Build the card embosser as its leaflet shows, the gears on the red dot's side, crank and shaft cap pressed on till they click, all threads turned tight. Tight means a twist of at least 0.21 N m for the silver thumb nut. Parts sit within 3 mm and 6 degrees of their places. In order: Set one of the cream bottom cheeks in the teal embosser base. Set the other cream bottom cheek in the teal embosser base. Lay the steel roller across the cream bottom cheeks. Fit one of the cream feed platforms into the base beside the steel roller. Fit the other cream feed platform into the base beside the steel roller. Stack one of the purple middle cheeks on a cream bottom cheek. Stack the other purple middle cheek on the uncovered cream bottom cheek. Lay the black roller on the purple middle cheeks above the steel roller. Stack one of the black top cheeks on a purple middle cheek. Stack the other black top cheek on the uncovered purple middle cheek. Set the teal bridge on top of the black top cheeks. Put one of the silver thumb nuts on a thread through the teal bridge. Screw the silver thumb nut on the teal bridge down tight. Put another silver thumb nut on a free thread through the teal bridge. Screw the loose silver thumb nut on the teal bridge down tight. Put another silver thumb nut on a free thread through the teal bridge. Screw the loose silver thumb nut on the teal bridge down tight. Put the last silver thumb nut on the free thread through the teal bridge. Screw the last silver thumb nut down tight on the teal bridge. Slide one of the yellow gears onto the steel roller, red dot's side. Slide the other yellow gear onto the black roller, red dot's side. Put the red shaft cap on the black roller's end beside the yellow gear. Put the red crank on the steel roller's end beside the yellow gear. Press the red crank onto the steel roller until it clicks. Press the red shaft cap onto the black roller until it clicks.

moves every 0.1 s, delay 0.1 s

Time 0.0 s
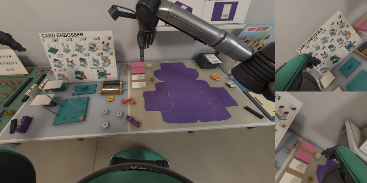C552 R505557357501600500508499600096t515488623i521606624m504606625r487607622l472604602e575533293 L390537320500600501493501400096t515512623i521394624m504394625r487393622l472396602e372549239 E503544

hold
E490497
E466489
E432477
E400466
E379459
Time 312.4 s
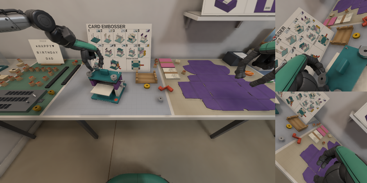C546 R583540305500600500482500598024t515527625i523566626m506567626r490541566l479539559e625527214 L446557353500600500440500420032t515476624i524429626m507430625r490460566l478461560e386507263 E500532

hold
Lt500495500i500506500m500504500
hold
Lt500495500i500506500m500504500
Lt500501500i500506500m500504500
Li500506500m500504501
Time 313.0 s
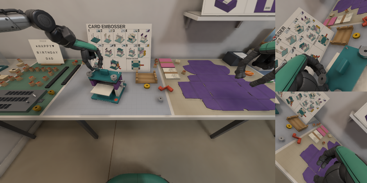C546 R583540305500600500482500598024t515527625i523566626m506567626r490541566l479539559e625527214 L446557353500600500439500420024t515473625i524435626m507433625r490460566l478461560e386507263 E500532

Li500501500m500504501
Lm500505500
L500500499501502501500t501492498i499506498m499503498
L500500499501511500500t502480495i498512497m499508496r500500497l501500498
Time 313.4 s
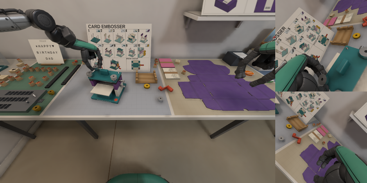C546 R583540305500600500482500598024t515527625i523566626m506567626r490541566l479539559e625527214 L446557353500600500440500420024t514475625i524437626m507437626r490460566l478461560e386507263 E500532

L500500499500521500500t503475492i498514495m499511494
L500500500500527500500t502477493r500500497l501500497
L500500499500529500500i498515495r500500497l501500497
L500499499500529499500t499475491i497517494m500510496e509507515
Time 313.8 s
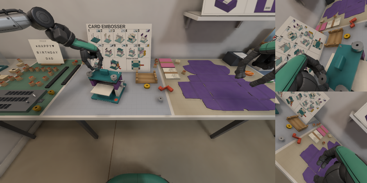C546 R583540305500600500482500598024t515527625i523566626m506567626r490541566l479539559e626527214 L446558353499600501422500438019t517472624i524438626m506439624r490460563l479461557e387510266 E500532

L500499499500526499500t498472489i496518493m500511495r500500497l500500498
L501499499500517500500t497470488i496520492m500512494r500500497l500500498
Lt495470488m500511495l500500498
Lt493471488r500499497l500499498
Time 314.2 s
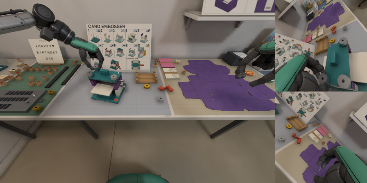C546 R583540305500600500482500598024t515527625i523566626m506567626r490541566l479539559e625527213 L446558353500600500406500467016t521471624i524438626m505441624r490460560l479461554e391513271 E500532

Ll500499498
L501499498500502500500
L501499498500506500500t491471488r500499499l500499499
L501499499500511500500
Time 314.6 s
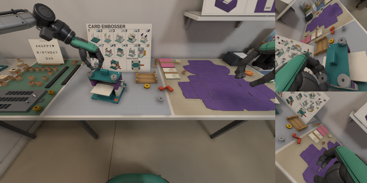C546 R583540305500600500482500598024t515527625i523566626m506567626r490541566l479539559e626527213 L446558353500600500405500469016t521470624i525438626m505441624r490459557l479460552e391513271 E500532

L501499499500514500500
L501499498500513500500t490471488r499499499l500499499
L501499498500509500500
Lt488471488m501509496r500499499
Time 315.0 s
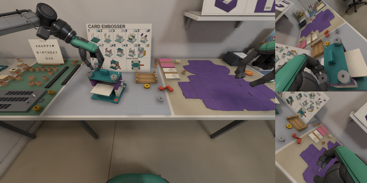C546 R583540305500600500482500598024t515527625i523566626m506567626r490541566l479539559e626527213 L446558353500600500402500482016t521470624i525438626m505442624r490458557l478459551e394515274 E500532

hold
Lt487471487m501508496r500499500
L500499499500500500500
hold
